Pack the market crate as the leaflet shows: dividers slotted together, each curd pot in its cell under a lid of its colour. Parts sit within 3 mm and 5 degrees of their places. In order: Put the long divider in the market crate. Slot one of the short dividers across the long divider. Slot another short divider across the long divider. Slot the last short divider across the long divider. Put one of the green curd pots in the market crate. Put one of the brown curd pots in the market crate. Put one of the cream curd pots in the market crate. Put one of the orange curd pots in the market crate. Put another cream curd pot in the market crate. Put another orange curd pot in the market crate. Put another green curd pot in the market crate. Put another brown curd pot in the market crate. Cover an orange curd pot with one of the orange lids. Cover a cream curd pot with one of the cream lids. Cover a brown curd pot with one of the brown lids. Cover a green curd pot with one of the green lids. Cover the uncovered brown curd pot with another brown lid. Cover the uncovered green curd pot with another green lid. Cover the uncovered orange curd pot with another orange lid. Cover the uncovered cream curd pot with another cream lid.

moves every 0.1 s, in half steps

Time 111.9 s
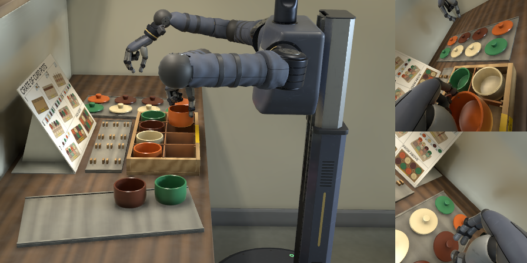C521 R442652799500600500402499481015t515532625i524561625m506562625r490540566l479539560e540618831 L488660705500600500571500430053t515499625i515407626m507455562r490457556l478458551e487599609

hold
L502510498
L502522498
L502536498
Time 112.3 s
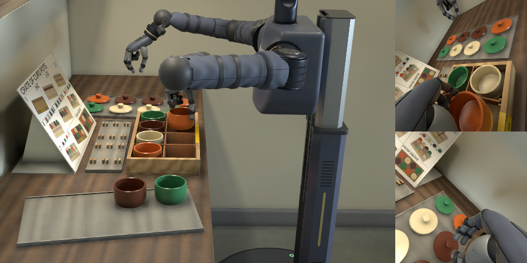C521 R443652799500600500402499481015t515532625i524561625m506562625r490540566l479539560e540618831 L489663704499600500571500430053t515499625i515407626m507455562r490457556l478458551e487601609

L500548498
L500548500
L500538500e500526506
L500526500e500514504
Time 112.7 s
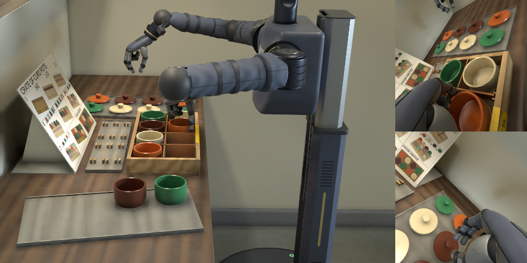C521 R442652799500600500402500481015t515532625i524561625m506562625r490540566l479539560e540618831 L488673704500600500571500430053t515499625i515407626m507455562r490457556l478458551e487608609

L502518498e500506502
Le500504498
L500500500
hold
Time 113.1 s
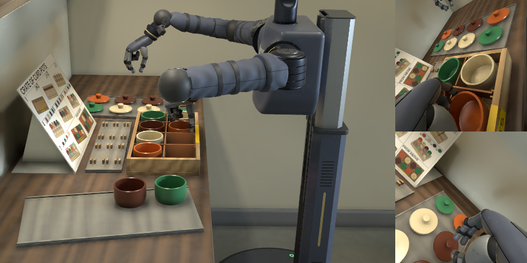C521 R443652799500600500402499481015t515532625i524561625m506562625r490540566l479539560e540618831 L489675704500600500571500430053t515499625i515407626m507455562r490457556l478458551e487609609

hold
L500500500t500484501i500515501
Lt500495501i500505501
Lt500501500i500499500
Lt500502500i500498500
Lt500503500i500497500
Lt500504500i500497500
Lt500506500i500495500m500501505r500500503l500502504
Lm500502507r500501504l500501503
Lt500504499i500497499m500501508r500502507l501502506
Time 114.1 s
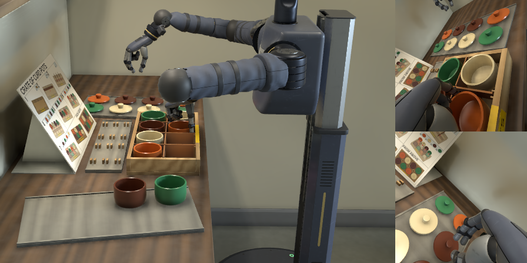C521 R442652799500600500402499481015t515532625i524561625m506562625r490540566l479539560e540618831 L488675704499600500571501430062t515505625i515399625m507456567r490458558l478460553e487609609

Lt500505499i500499500m500500506r500501504l501501503
L502498498m500500505r500499504l500500502
L502486498t500505498r500500502l500500502
L502470494t500506498r500500502
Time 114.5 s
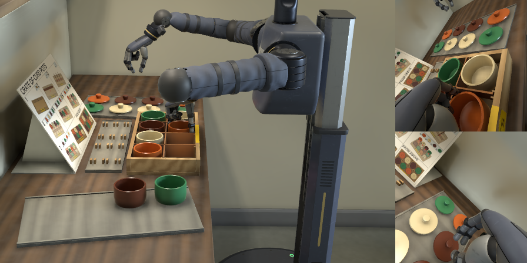C521 R442652799500600500402500481015t515532625i524561625m506562625r490540566l479539560e540618831 L488674704500600500571500430063t515506625i515398625m507457574r490458564l478460557e487609609

L502462472500508500500t500507498
L499462446500518500500t500501500r500501501l501500502
L497472418500528500500t500498501r500501501e560456397
L496486398498534498500
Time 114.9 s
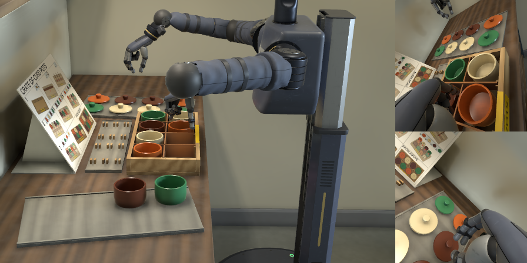C521 R442652799500600499402499481015t515532625i524561625m506562625r490540566l479539560e540618831 L488666693499600500562500422068t515511623i515398625m507457574r490460565l479461559e494601595

L496494390498536498500r500500501
L496498390500536500500
L496498396500536500500
L494500399500536498500
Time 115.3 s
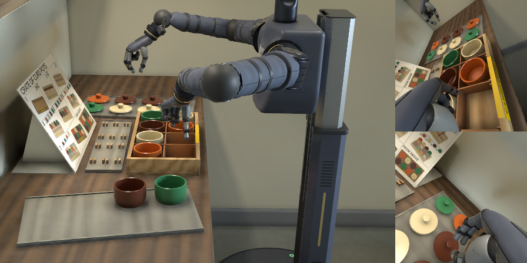C521 R443652799500600500402499481015t515532625i524561625m506562625r490540566l479539560e540618831 L487665670499600500539500408067t515509624i515398625m507457574r490460566l479461560e516596573

L494500399500534498500
L494500397498534500500
L496502394498538500500
L496502392498538498500
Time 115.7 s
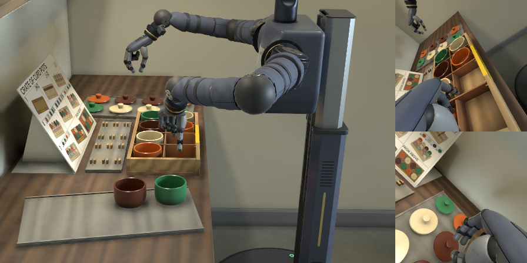C521 R443652799500600500402499481015t515532625i524561625m506562625r490540566l479539560e540618831 L486665648499600501514501401067t515509624i515398625m507457574r490460566l479461560e535600562

L496500390498538498500
L496500390498540498500
L496502390498540498500
L496504390498538498500
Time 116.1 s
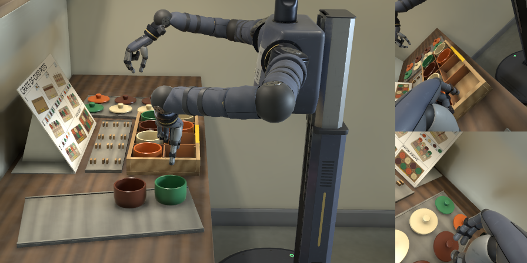C521 R443652799499600500402499481015t515532625i524561625m506562625r490540566l479539560e540618831 L485665624499600501486501401067t515509624i515398625m507457574r490460566l479461560e545603559

L496506392496536498500
L496506398496536498500
L497508420496528498500
L497512450496518498500
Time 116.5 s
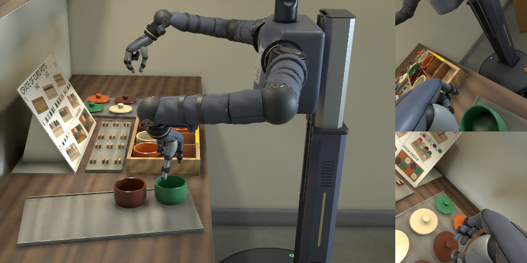C521 R443652799499600500402499481015t515532625i524561625m506562625r490540566l479539560e540618831 L485666603499600501463501407067t515509624i515398625m507457574r490460566l479461560e546604559

L499510474498510498500
hold
L500500498498502500500
hold
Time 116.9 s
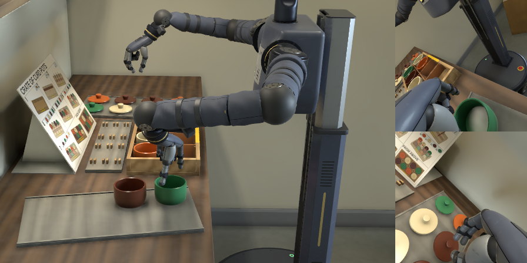C521 R443652799500600500402499481015t515532625i524561625m506562625r490540566l479539560e540618831 L484668599500600501459500409067t515509624i515398625m507457574r490460566l479461560e545604559

hold
L498504500
Re498500500 L498512498e492494502
L498522498498500498500
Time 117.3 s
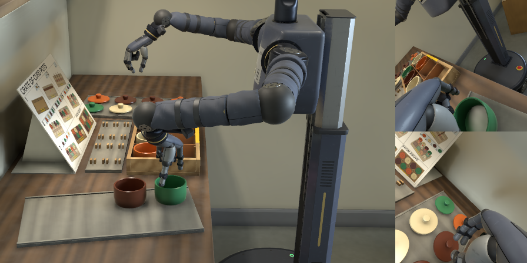C521 R443652799500600500402499481015t515532625i524561625m506562625r490540566l479539560e540618831 L484669599500600500459500409067t515509624i515398625m507457574r490460566l479461560e544603560

L496530498
L500530498
L500522498
L500512500
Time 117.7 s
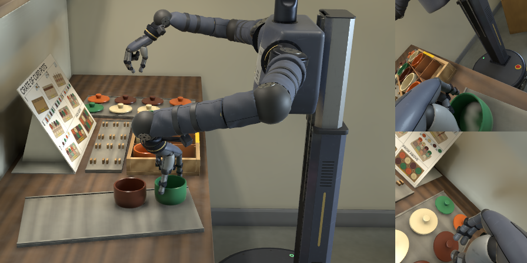C521 R442652799500600500402499481015t515532625i524561625m506562625r490540566l479539560e540618831 L484675599501600499459500409067t515509624i515398625m507457574r490460566l479461560e542604560

L500504500
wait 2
Lt500498500i500501500
Lt500494500i500505500
hold
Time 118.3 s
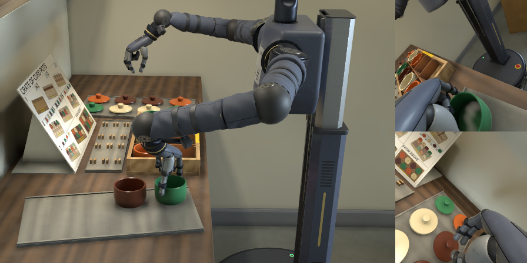C521 R443652799500600500402499481015t515532625i524561625m506562625r490540566l479539560e540618831 L484675599500600499459500409064t515508624i515399625m507457574r490460566l479461560e542604560

Lt500495500i500505500
Lt500494500i500506500
Lt500494500i500506500
Lt500497500i500502500
Lt500490501i500510501m500500499r500500498l500500499
Lt501482501i501518501m500500497r500500497l500500497
Lt501478501i501522501
